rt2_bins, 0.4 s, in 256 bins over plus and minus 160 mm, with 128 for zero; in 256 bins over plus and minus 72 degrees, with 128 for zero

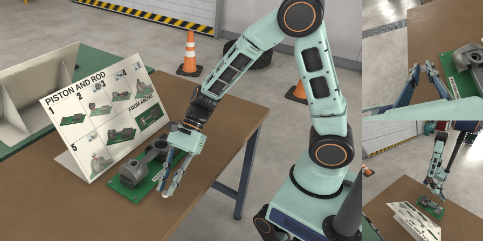R 357 301 63, -8 71 -70, 99 12 0, 20. Base. Camera -30 717 728, 50 -62 -60, -78 -63 1

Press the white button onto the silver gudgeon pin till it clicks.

0 183 129 167 128 129 99 255 128 128 128
